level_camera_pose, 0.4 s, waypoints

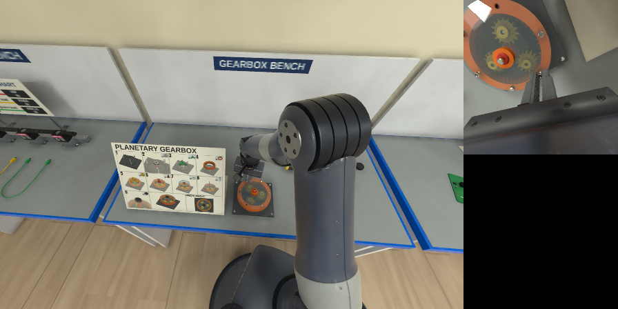R 68 674 380, 0 100 1, -95 0 30, 8. Base. Camera 751, 0 80 61, 100 0 0
R517668345500600501405500530008 B500500500

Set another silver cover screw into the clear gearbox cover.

R517669345500600501412499548023 B500501500
